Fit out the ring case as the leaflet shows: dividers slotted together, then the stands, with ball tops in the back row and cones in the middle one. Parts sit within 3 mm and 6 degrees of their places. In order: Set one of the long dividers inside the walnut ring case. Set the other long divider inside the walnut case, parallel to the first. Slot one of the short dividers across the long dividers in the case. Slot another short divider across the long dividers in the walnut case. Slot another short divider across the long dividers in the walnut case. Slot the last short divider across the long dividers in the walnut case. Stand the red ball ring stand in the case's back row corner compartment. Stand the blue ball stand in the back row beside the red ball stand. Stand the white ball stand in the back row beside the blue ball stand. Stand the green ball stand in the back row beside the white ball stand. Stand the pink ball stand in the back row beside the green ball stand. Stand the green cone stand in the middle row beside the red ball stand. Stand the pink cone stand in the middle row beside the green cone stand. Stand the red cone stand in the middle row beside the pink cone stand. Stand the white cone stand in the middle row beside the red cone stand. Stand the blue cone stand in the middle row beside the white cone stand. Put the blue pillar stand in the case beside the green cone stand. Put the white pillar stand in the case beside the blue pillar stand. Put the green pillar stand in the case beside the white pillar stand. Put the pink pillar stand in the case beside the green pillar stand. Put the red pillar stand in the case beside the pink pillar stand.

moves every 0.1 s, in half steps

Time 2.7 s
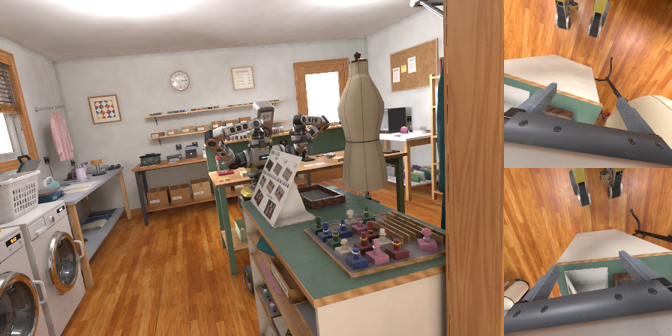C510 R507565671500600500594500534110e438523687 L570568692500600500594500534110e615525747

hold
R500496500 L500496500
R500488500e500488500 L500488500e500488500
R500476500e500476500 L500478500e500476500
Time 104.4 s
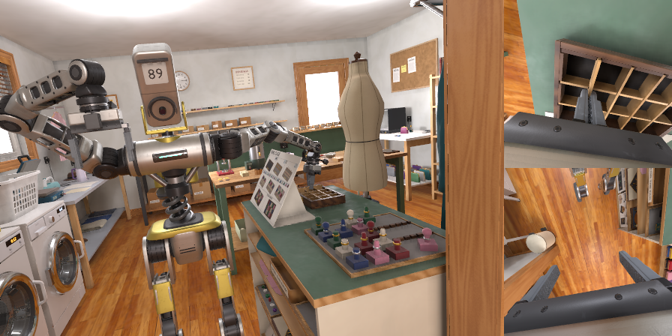C510 R406517433500600500597500523110e340478456 L565602626482598496523500403003e518519595

L500510500
L500512500
L500512500
L500510500
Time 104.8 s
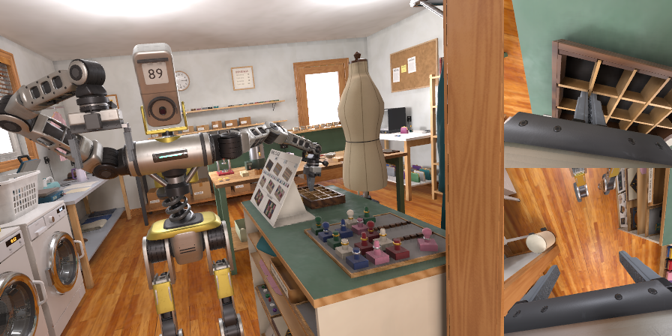C510 R406517433500600500597500523110e340478456 L565604626482598496523500403003e518520595

L500508500
L500506500
hold
hold
L500500500
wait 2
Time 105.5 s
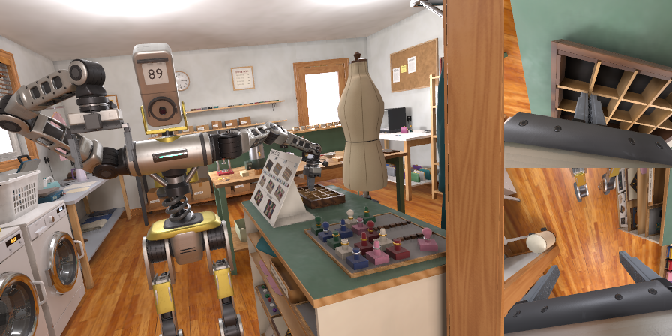C510 R406517433500600500597500523110e340478456 L565605626483598496523500403003e518521595

hold
L500502500500500500531
hold
hold
hold
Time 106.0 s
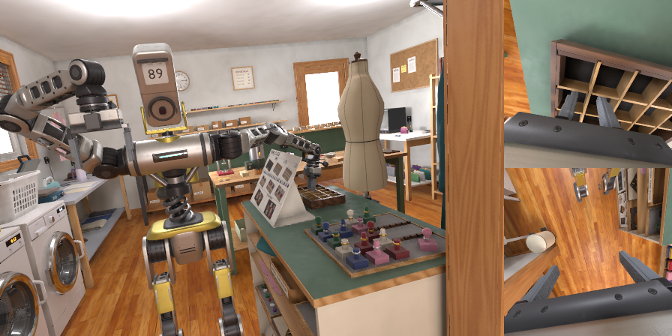C510 R406517433500600500597500523110e340478456 L565605626483598496523500403034e518521595

L500498500
L500484500
L500466498
L501440496
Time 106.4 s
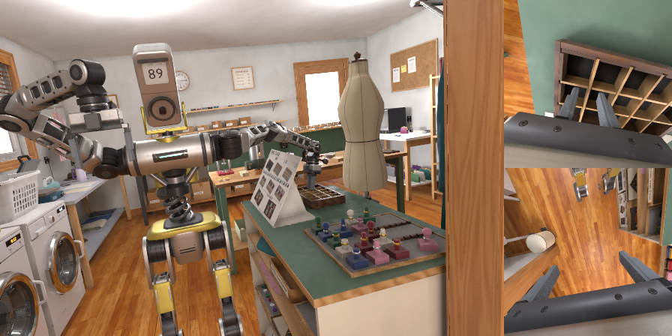C510 R406517433500600500597500523110e340478456 L565600625483598496523500403034e517518595

L499418492
L503424466500502498500
L509448431499504496500
L513472409501506494500
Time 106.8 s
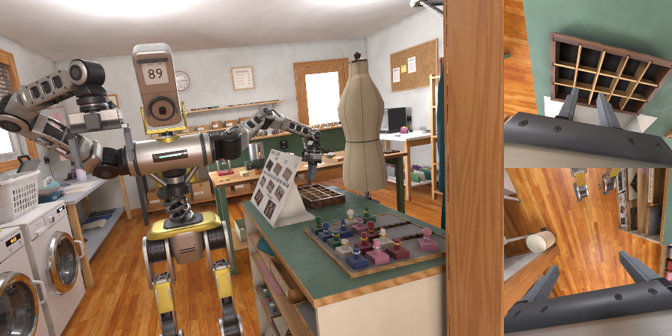C510 R406517433500600500597500523110e340478456 L566586615485599497521500402034e514503594

L516488401501508492500
L516498399500510490500
L516500399500512488500e496466485
L516500399502512488500e503470482
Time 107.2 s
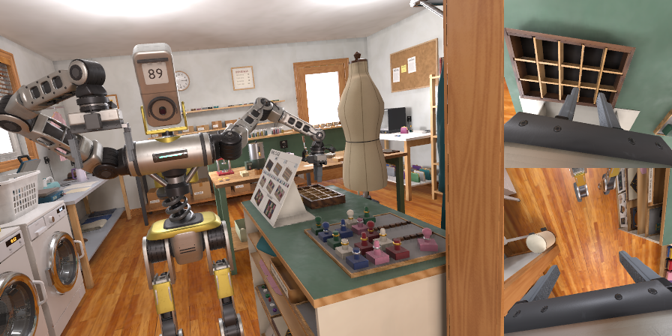C510 R406517433500600500597500523110e340478456 L570585593493600499513500401034e512492590

L516500399502512488500e510472477
L516502397500512488500e514476474
L516500397500512488500e519480473
L516500399500512488500
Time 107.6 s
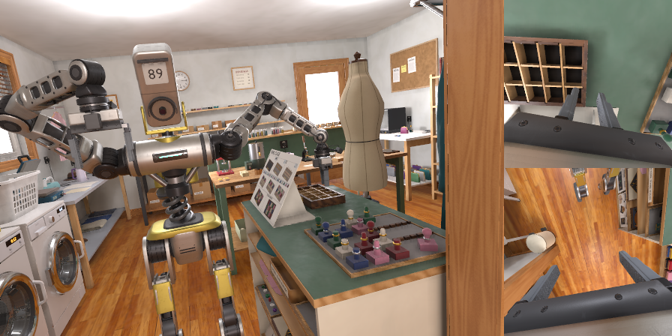C510 R406517433500600500597500523110e340478456 L573585570502600501503501400034e516486584

L514500399498512489500
L514500397498512489500
L516500399500512488500
L516500399500512488500
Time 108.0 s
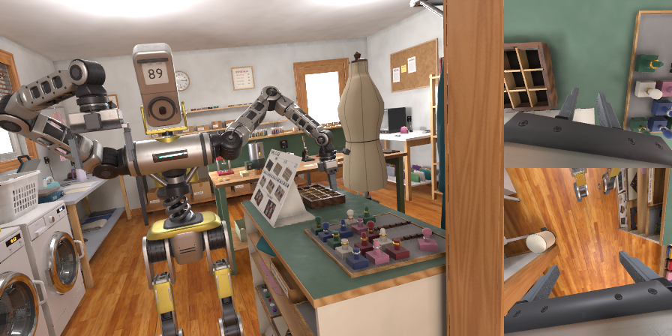C510 R406517433500600500597500523110e340478456 L576585547511599500494500400034e522483575

L516500397498512488500e533498459
L514500397498512488500e533502461
L514500397498512488500
L516500397498512488500
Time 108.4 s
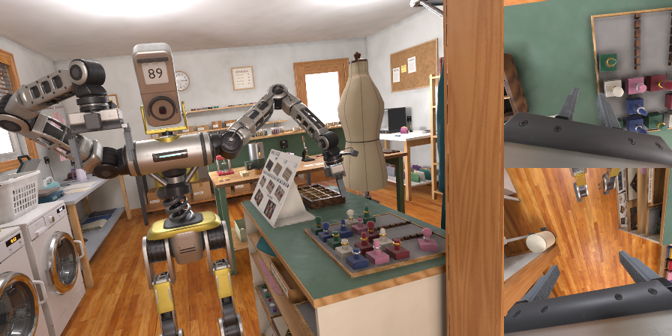C510 R406517433500600500597500523110e340477456 L579585524520598497485500401034e530482565

L516498397498512488500
L516498397496512489500
L514500397496512489500
L514500397496512489500
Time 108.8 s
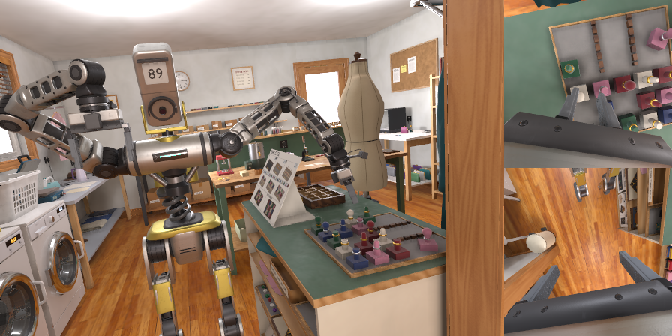C510 R406517433500600500597500523110e340477456 L583585501528596493476500403034e537487555

L514498399498510489500
L514502401497508491500
L513510403497506493500
L509518431
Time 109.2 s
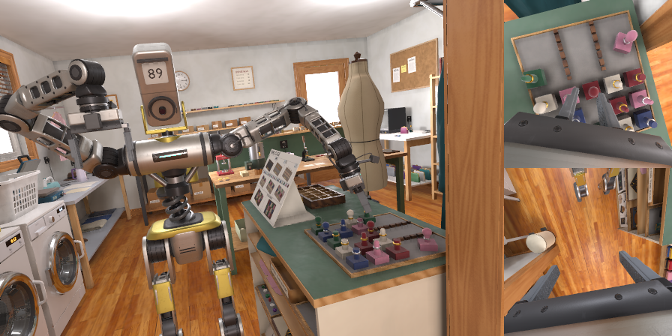C510 R406517433500600500597500523110e340477456 L585586480533594490471500404034e545499546

L506526464
L502520486
L501510496
hold
